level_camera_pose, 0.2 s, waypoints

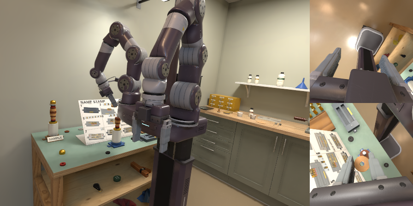R -233 229 1093, 50 85 19, 35 0 -94, 35. L 3 216 509, 1 100 1, -82 0 58, 94. Base. Camera 1363, 2 18 98, 100 -10 0
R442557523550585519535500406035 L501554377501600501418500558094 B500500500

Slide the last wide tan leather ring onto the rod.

R445557524549585518535500406025
